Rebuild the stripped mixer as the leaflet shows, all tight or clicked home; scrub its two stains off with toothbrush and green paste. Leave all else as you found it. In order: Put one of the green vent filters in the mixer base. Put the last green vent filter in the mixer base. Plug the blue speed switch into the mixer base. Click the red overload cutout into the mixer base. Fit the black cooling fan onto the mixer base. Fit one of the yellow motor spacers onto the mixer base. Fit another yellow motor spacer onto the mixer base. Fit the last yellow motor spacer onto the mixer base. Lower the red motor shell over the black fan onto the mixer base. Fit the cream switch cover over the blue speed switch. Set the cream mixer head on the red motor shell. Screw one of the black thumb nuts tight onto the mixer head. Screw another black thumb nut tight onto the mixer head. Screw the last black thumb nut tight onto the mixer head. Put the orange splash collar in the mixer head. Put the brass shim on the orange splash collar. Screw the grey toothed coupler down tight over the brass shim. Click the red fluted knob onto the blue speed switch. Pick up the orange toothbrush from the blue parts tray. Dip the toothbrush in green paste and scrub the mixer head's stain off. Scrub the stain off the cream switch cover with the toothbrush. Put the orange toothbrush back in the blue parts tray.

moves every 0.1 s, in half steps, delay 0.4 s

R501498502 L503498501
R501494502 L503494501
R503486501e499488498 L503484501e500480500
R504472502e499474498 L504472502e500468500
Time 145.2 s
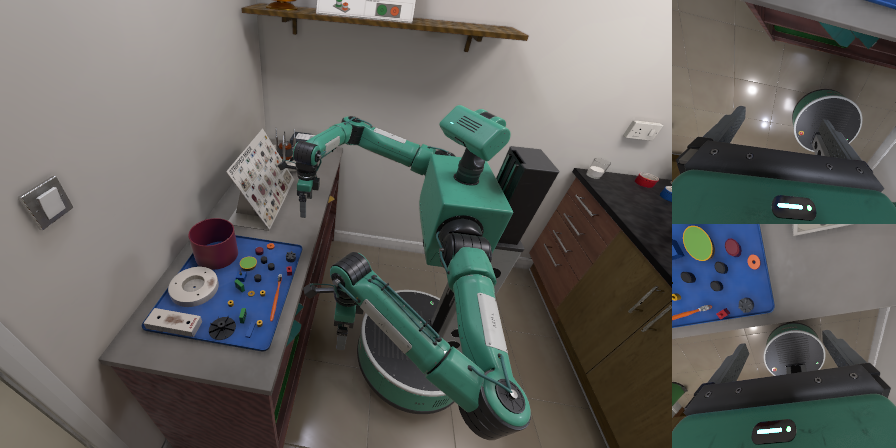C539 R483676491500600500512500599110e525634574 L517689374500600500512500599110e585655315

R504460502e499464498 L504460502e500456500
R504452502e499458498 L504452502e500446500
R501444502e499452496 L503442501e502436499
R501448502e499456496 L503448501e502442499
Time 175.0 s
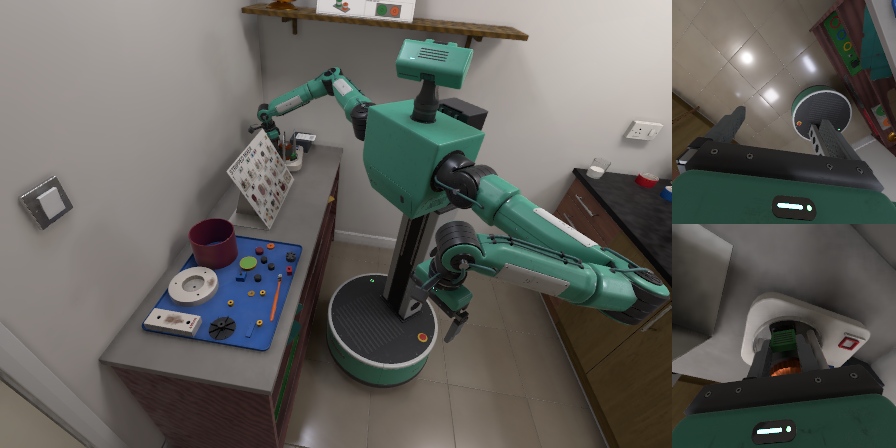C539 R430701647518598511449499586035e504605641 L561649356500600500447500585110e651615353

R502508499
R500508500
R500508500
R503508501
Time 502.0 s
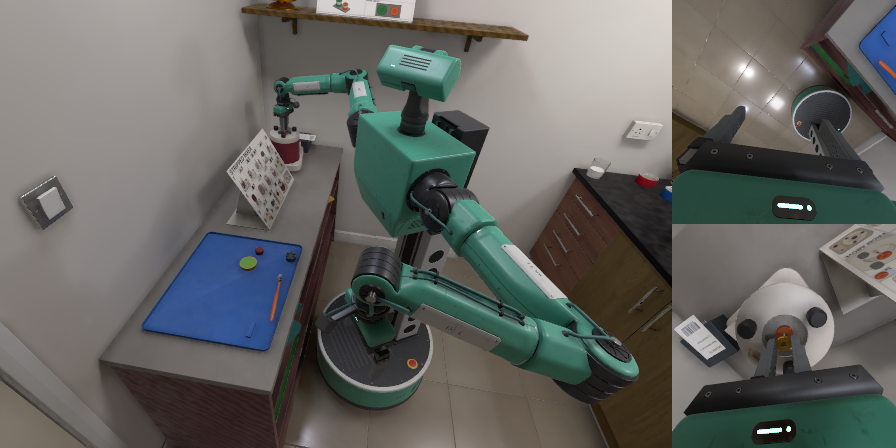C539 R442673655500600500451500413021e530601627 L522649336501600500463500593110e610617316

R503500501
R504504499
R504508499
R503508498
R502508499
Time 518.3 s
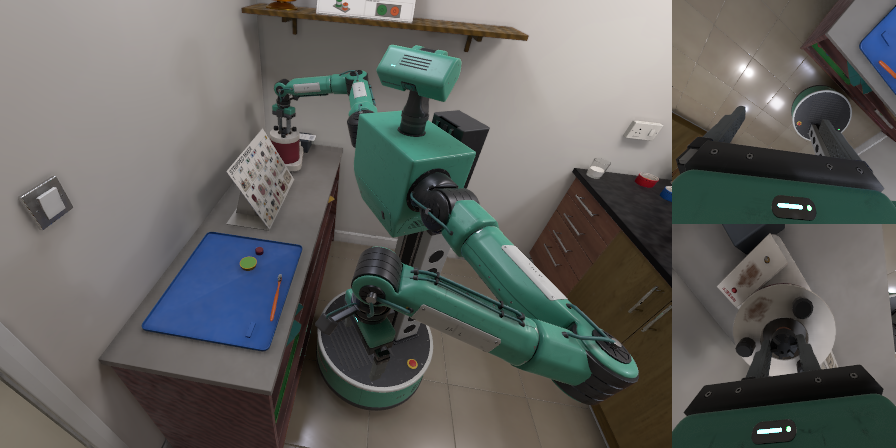C539 R442675654499600500585501448037e530602627 L522649336501600500463500593110e610618316

R503504498500614500500e497494499
R503504498500612500500
R503504498500612500500e502496499
R503504498500612500500
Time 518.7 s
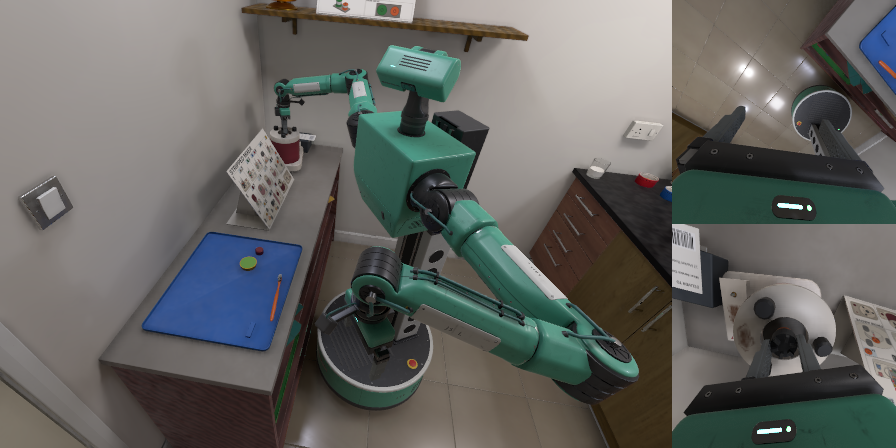C539 R442675654499600500518500402037e530601627 L522649336501600500463500593110e610617316

R503504498500614500500
R503504498500614500500e499492498
R503504498500612500500
R502504496500612500500
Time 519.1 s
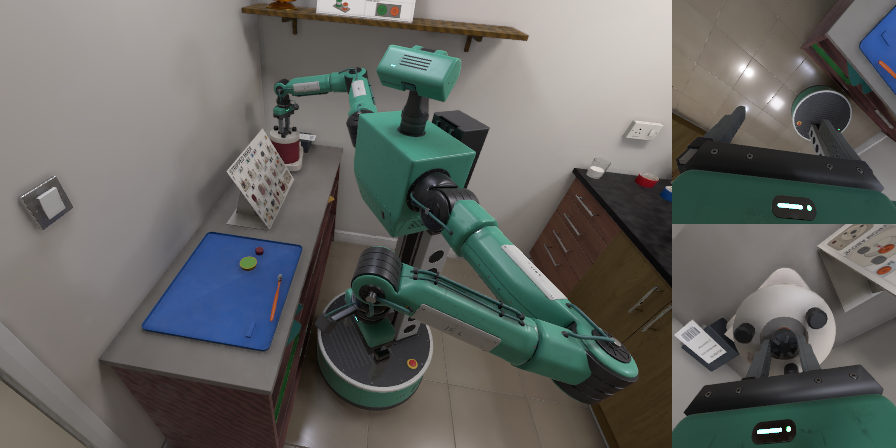C539 R442675654499600500439500421037e529600627 L522649336501600500463500593110e609618316

R502504496500614500500e499494498
R502504496498614501500
R502504496498612501500
R501504497500612500500e496492498
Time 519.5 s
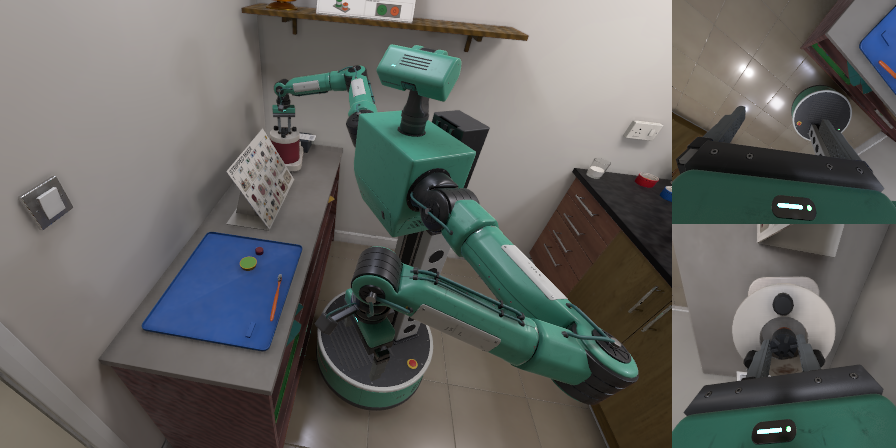C539 R442675654500600500402500483037e528598626 L522649336501600500463500593110e609618316

R501504497500612500500
R501504497499614503500
R501504497499606503500e499492498
R502504499500566500500
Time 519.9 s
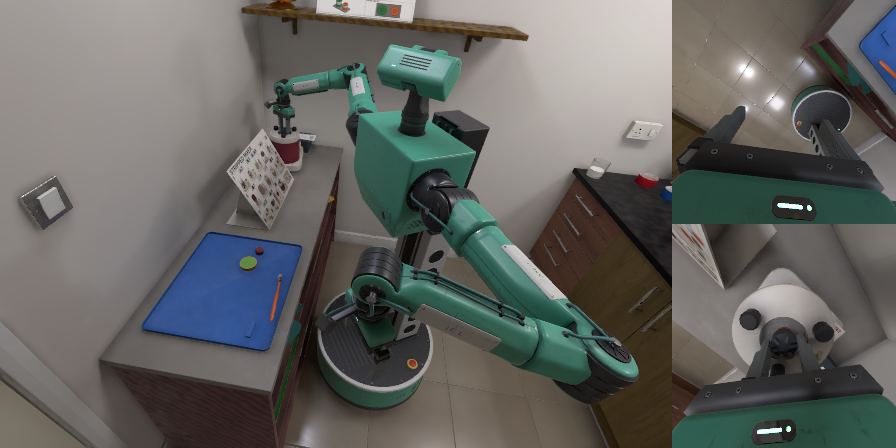C539 R442675654500600500428500570037e527595626 L522649336501600500463500593110e609617316

R502502499500524500500
hold
hold
R503498501
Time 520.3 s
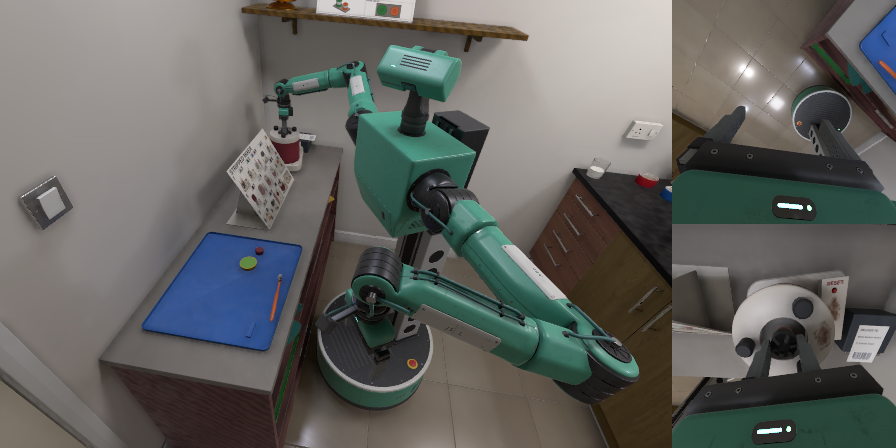C539 R442675654499600500498500600037e527593625 L522649336501600500463500593110e610617316

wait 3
R502500499500454500510
R501502497500408500506
R502502499500392500500e504514502
R503498501501390502500
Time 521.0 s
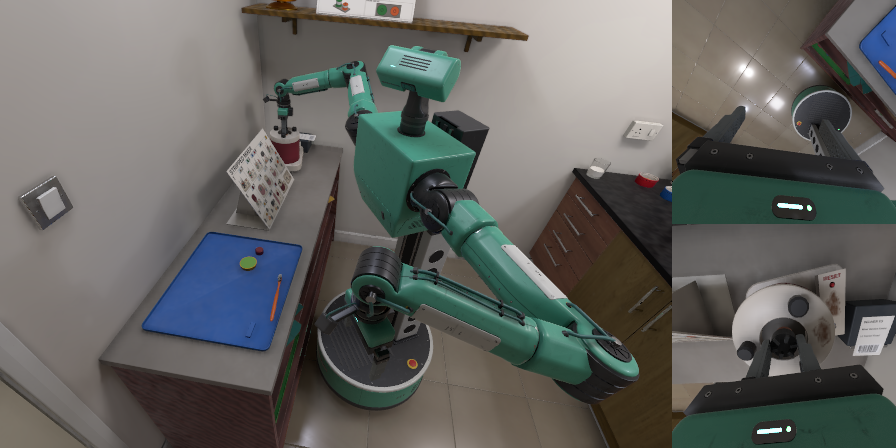C539 R442675654499600500502500600037e527593625 L522649336501600500463500593110e610617316

R503496501501390502500
R502496499500390500500e504512502
R502498499500390500500
R502498499500390500500
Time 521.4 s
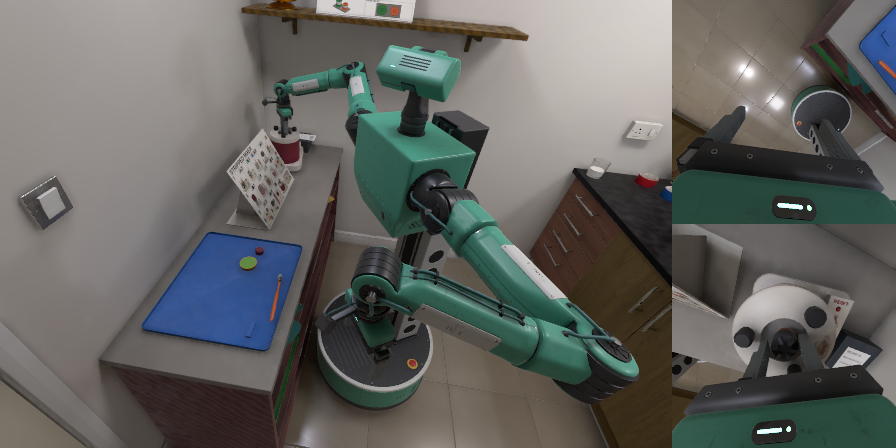C539 R442676654500600500450500587043e527595626 L522649336501600500463500593110e610617316

R503498501502390499500e506510501
R503498501501390502500
R503498501500390500500
R503496501500390500500e506510501
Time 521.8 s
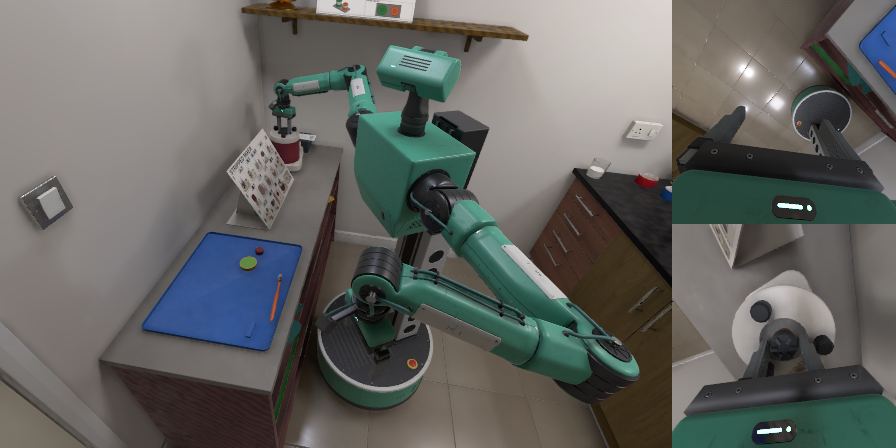C539 R442675654499600500403499522043e528597626 L522649336501600500463500593110e610617316

R502496499500390500500
R502498499501390502500
R502498499501392502500e506508501
R503498501500390500500
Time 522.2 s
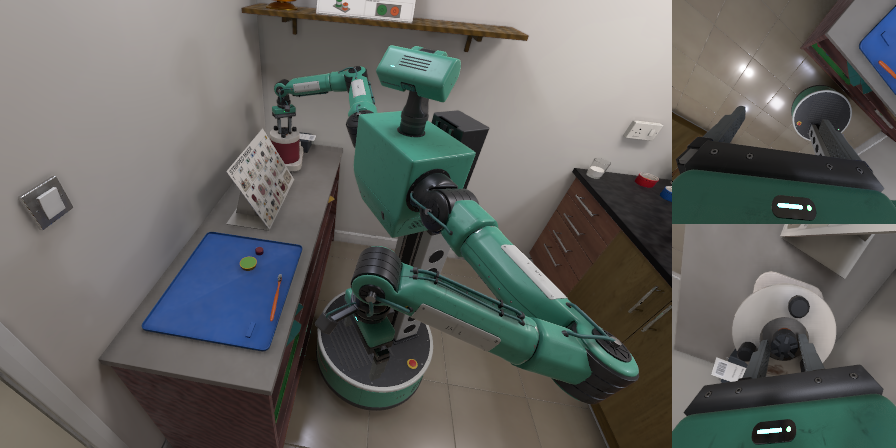C539 R442676654500600500418500443043e529598626 L522649336501600500463500593110e610617316

R503498501500390500500
R502498499500390500500e503506501
R502496499500390500500
R502496499502390499500e501512502
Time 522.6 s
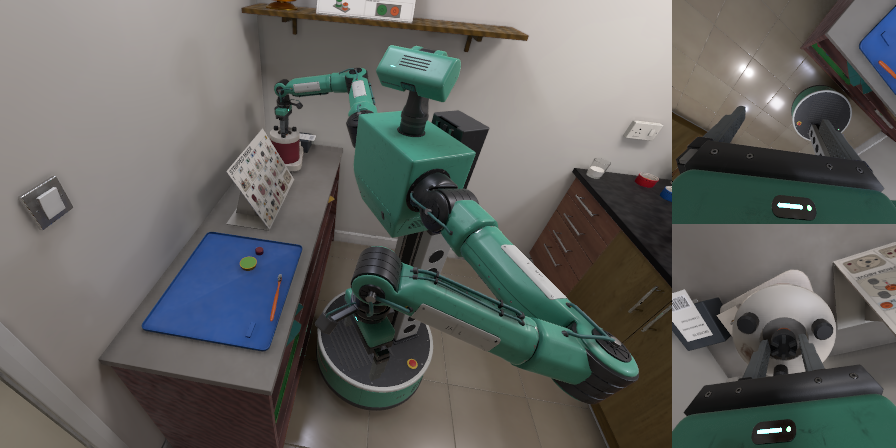C539 R442675654499600500486500401043e530600627 L522649336501600500463500593110e610617316

R503498501502390499500
R503498501500390500500
R504498499500390500500e501510502
R503498498500390500500
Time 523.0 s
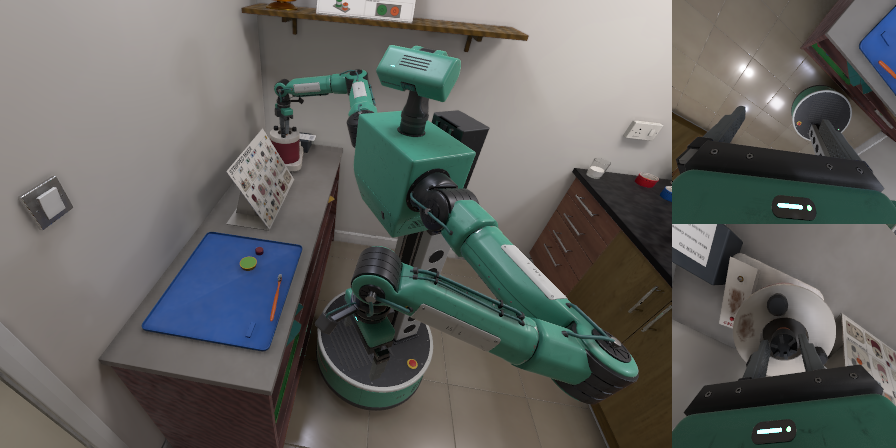C539 R442675654499600500564501423043e530602627 L522649336501600500463500593110e610617316

R502498499500390500500
R503496501500390500500e498506501
R502496499500390500500
R502496499500398500500
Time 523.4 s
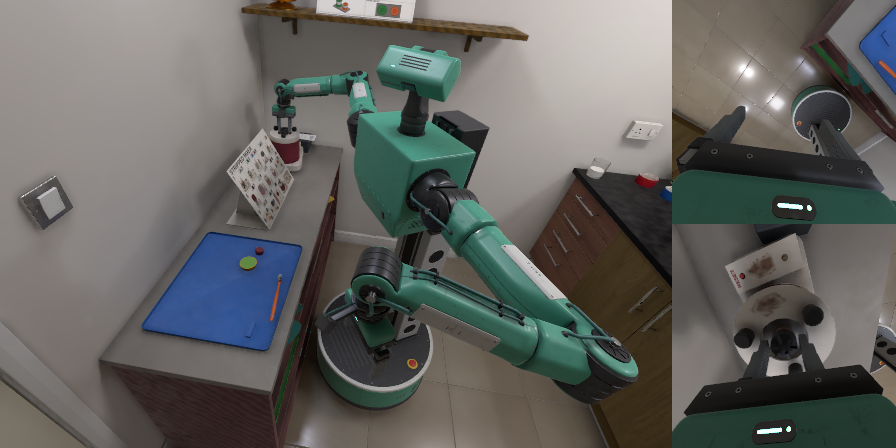C539 R442675654499600500600501495043e530604627 L522649336501600500463500593110e610617316

R503498501500436500500
hold
hold
hold
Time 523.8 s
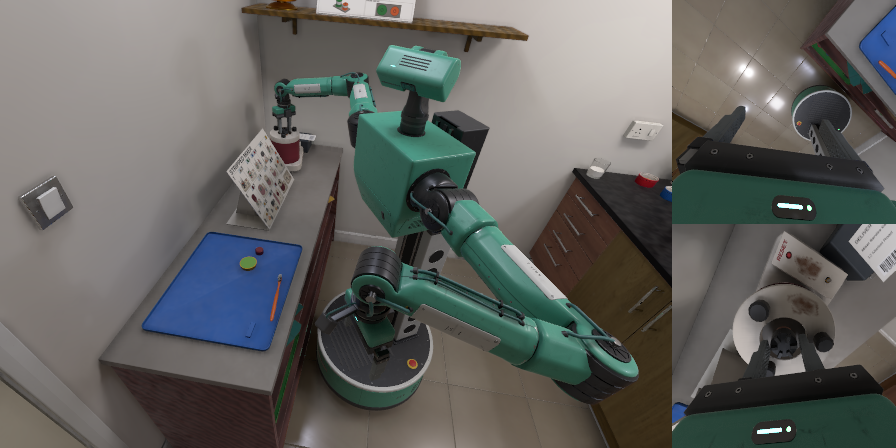C539 R442675654499600500578501562043e531605627 L522649336501600500463500593110e610617316

R502498499500546500460e500502500
R502498499500592500460
R503498501500610500463e500500500
R503498501500610500500
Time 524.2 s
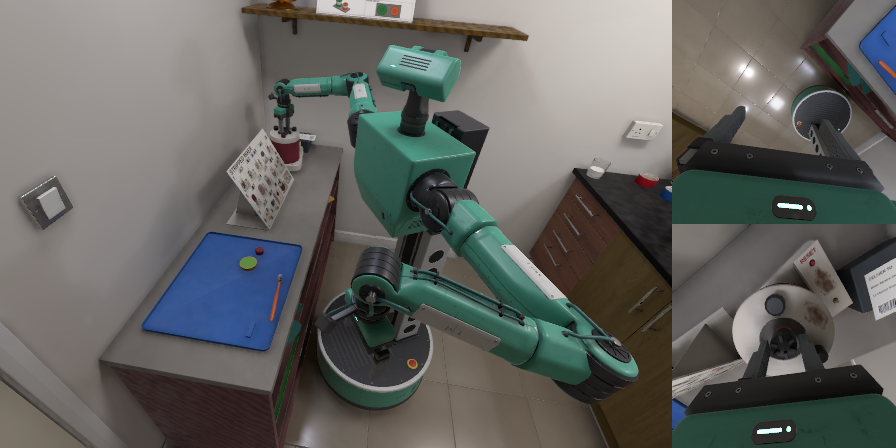C539 R442675654499600499549501587043e531604627 L522649336501600500463500593110e610617316

R503498501500610500500
R503498501500608500500e502494499
R503498501500610500500
R503498501500610500500
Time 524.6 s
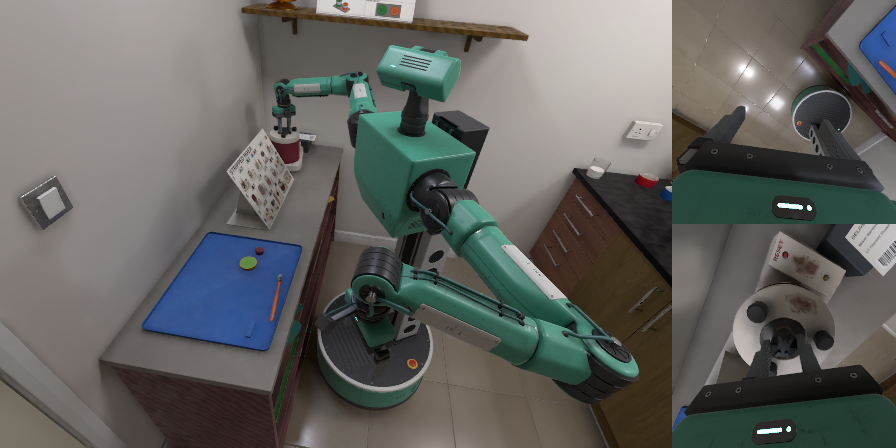C539 R442675654499600500587501550037e530604627 L522649336501600500463500593110e610617316

R503498501500610500500e497496499
R503498501500610500500
R504498499500610500500
R504498499500610500500e502496499
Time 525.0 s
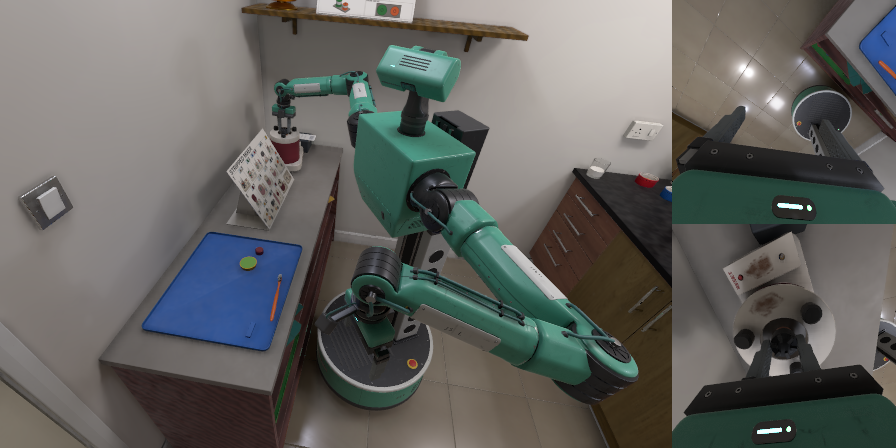C539 R442675654499600500595501470037e530603627 L522649336501600500463500593110e610617316

R504498499500610500500
R504498499500610500500
R504498499500610500500e497494499
R504498499500610500500
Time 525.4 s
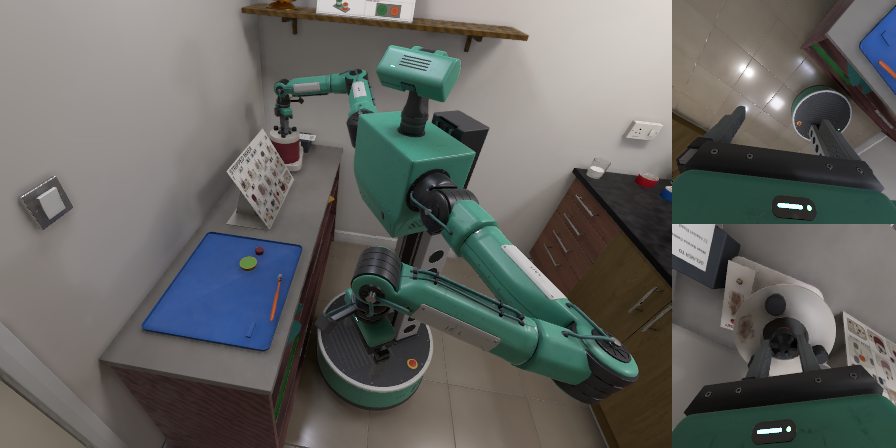C539 R442675654499600500542501409037e530601627 L522649336501600500463500593110e610617316

R503498498500610500500
R503498498500612500500e499494498
R503498498499610503500
R503498498499610503500
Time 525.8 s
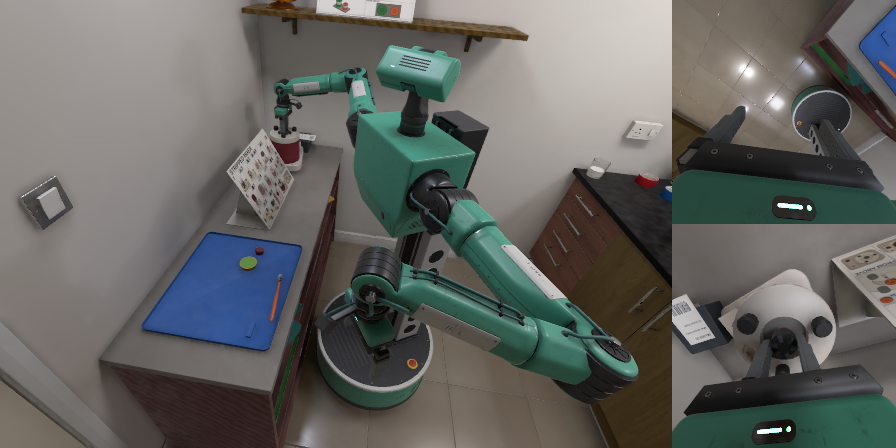C539 R442675654500600500471500404037e529600627 L522649336501600500463500593110e610617316

R503498498498610501500e499492498
R503498498498610501500
R503498498498610501500e499492498
R503498498499610503500
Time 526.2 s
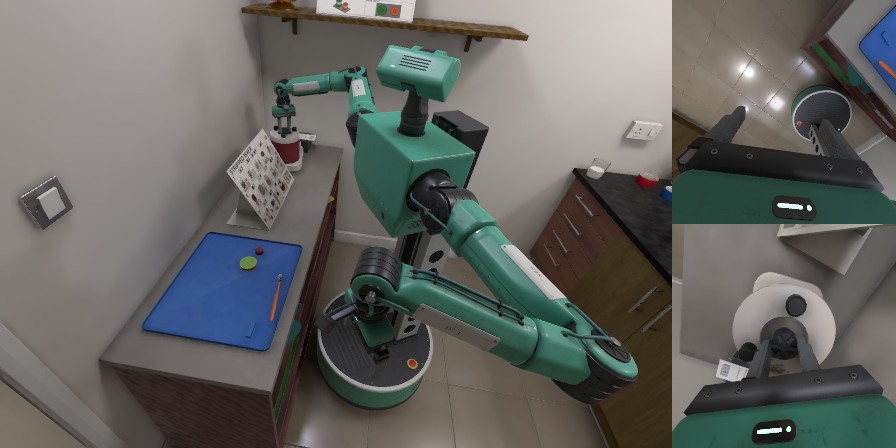C539 R442675654500600500406500466037e529598626 L522649336501600500463500593110e610617316

R503498498499610503500e497492499
R503498498501610502500
R502498499501610502500e499492498
R502498499501602502500
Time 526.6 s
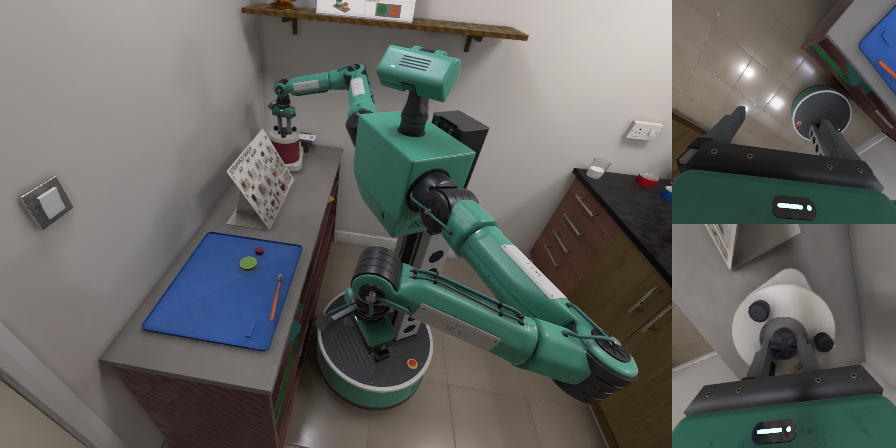C539 R442675654500600500411500546037e528596626 L522649336501600500463500593110e610617316

R502498499501564502500
R502498499501524502500
hold
hold
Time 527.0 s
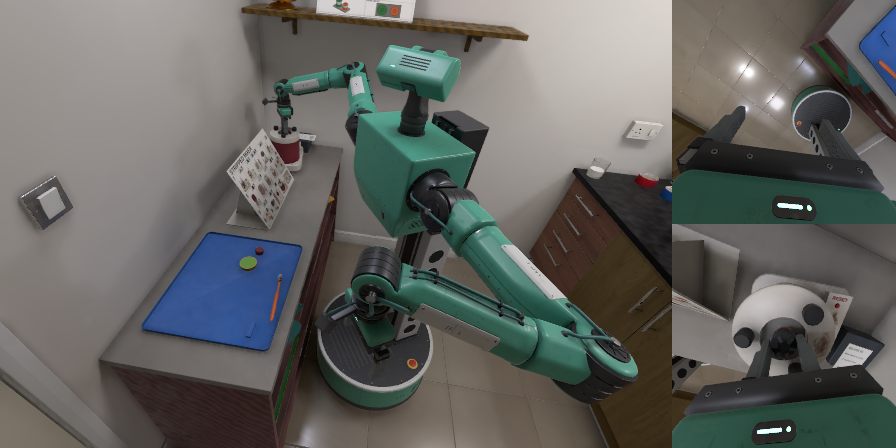C539 R442675654500600500464500593037e527594626 L522649336501600500463500593110e610618316

R502498499500454500510
R502498499500406500506e504512502
R502498499501390502500
R502498499501390502500e507514503
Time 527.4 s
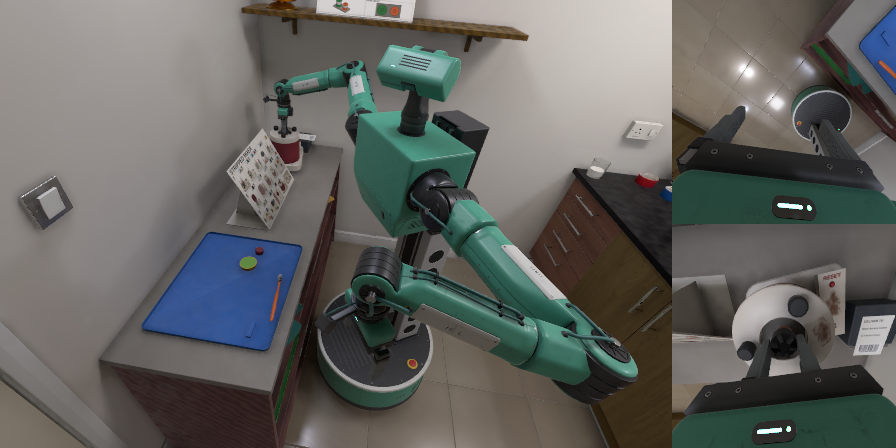C539 R442675654499600500503500600037e527593625 L522649336501600500463500593110e609618316

R502498499500390500500
R502498499501390502500
R503496501501390502500e507510503
R503496501500390500500
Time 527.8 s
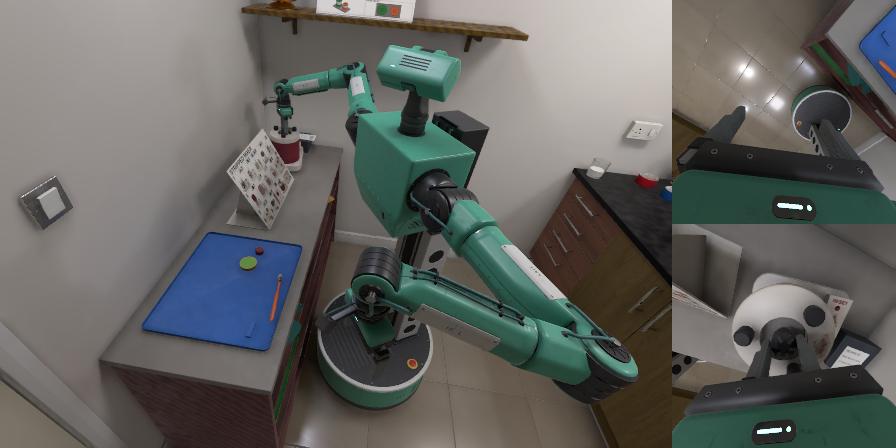C539 R442675654500600500460500591037e527595626 L522649336501600500463500593110e609618316

R503498501500390500500
R503500501501390502500e504510502
R502498499501390502500
R502498499500390500500e501512502
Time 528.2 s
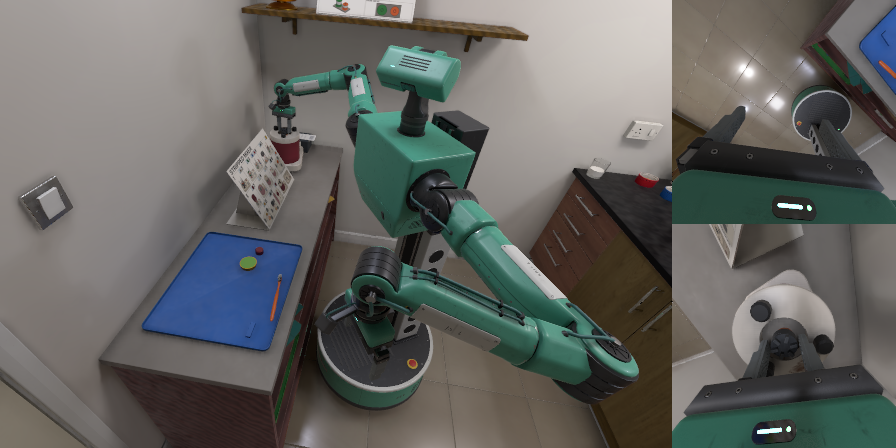C539 R442675654499600500403499522043e528597626 L522649336501600500463500593110e610617316

R504498499502390499500
R503498501500390500500
R503496501500390500500e506510501
R502498499500390500500
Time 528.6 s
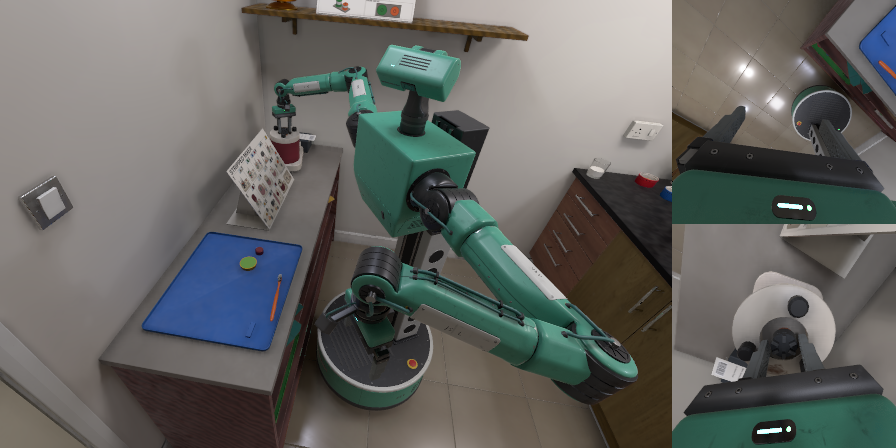C539 R442675654499600500418499443043e529599626 L522649336501600500463500593110e609618316

R502498499500390500500
R502498499500390500500e503508501
R502498499501392502500
R503498501500390500500
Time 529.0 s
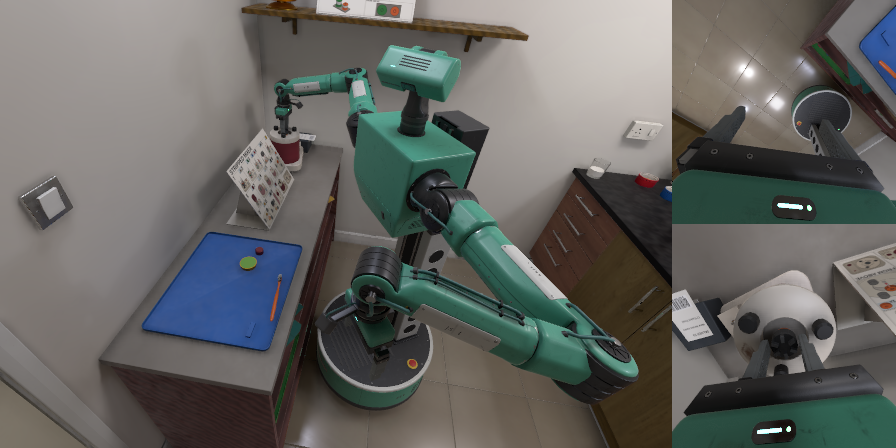C539 R442675654499600500486500401043e530601627 L522649336501600500463500593110e610617316

R503498501500390500500e503508501
R502498499500390500500
R503498501500390500500e503508501
R502498499500390500500
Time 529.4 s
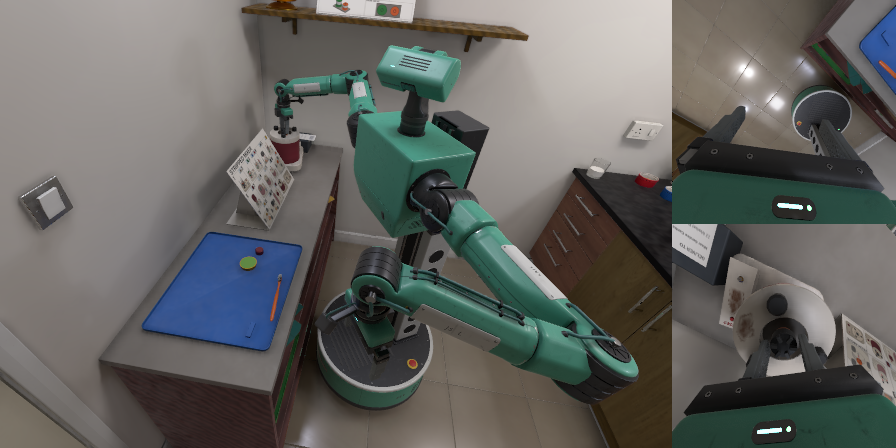C539 R442675654499600500563501423043e530602627 L522649336501600500463500593110e610617316

R502498499500392500500e498508501
R502498499500390500500
R503498501500390500500e498508501
R503498501503398501500
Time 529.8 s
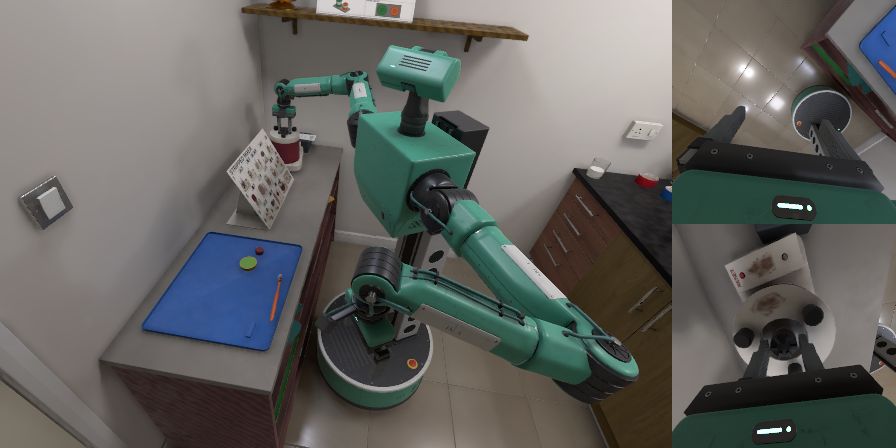C539 R442675654499600500600501495043e530603627 L522649336501600500463500593110e610617316

R503498501501436502500
R503498498500476500500
hold
R502498499
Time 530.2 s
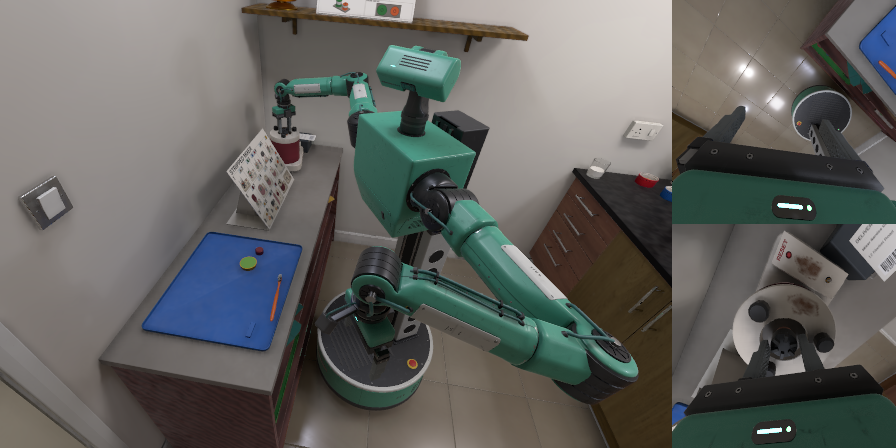C539 R442675654499600499572501570043e530605627 L522649336501600500463500593110e610618316

R503498501500510500460
R503498501500548500460e500502500
R502498499500586500490
R502498499500606500490
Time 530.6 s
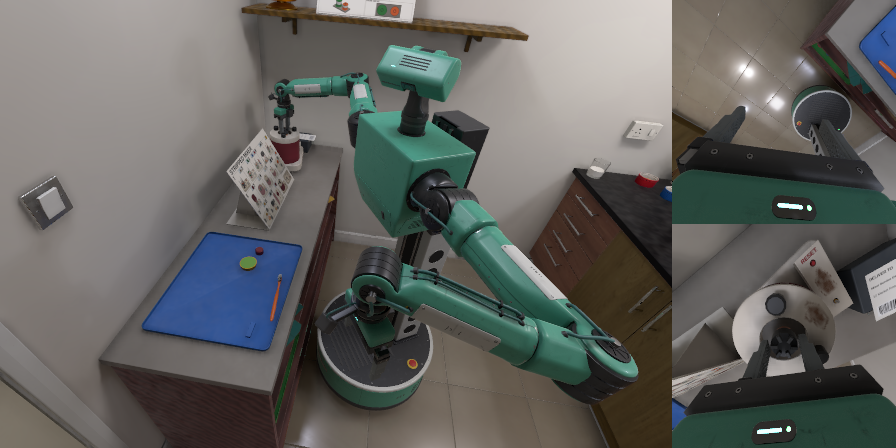C539 R442675654499600500548501588043e531605627 L522649336501600500463500593110e610618316

R503498501500610500490e502496499
R503498501498610501500
R503498501498610501500
R503498501500610500500e502496499
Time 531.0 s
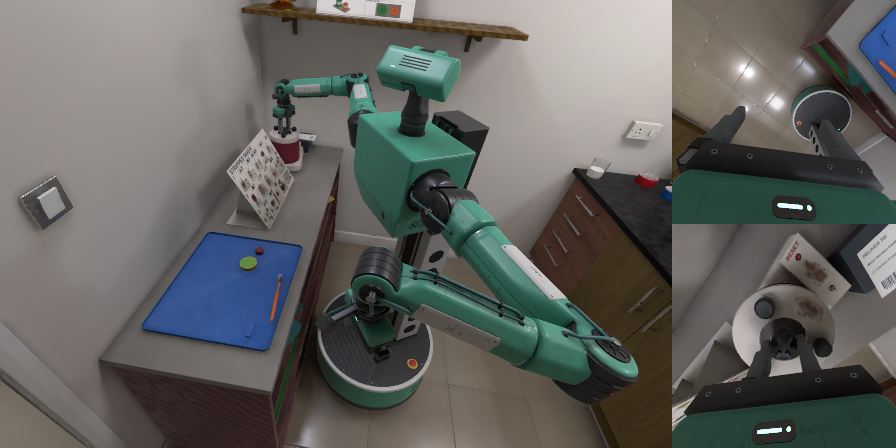C539 R442675654499600500575501566037e531605627 L522649336501600500463500593110e610617316

R503498501500610500500
R503498501501610502500
R503498501501610502500e502494499
R504498499501610502500
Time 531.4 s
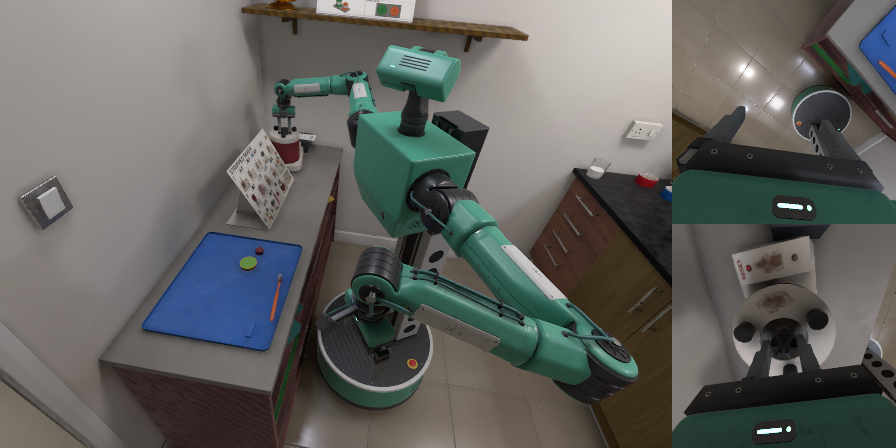C539 R442675654499600500599501490037e530603627 L522649336501600500463500593110e610617316

R504498499501610502500
R504498499501610502500e502492499
R504498499501610502500
R504498499500610500500e497496499
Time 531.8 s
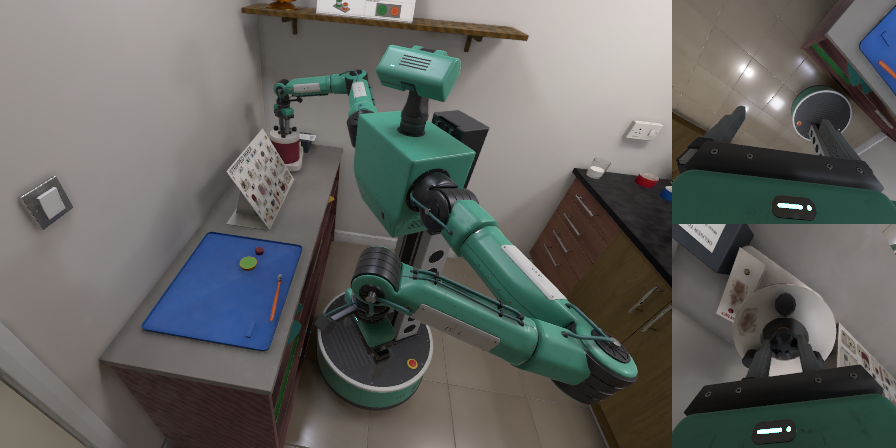C539 R442675654499600500568500427037e530602627 L522649336501600500463500593110e609618316

R504498499500610500500
R504498499500610500500
R503498498500610500500e499494498
R503498498500610500500
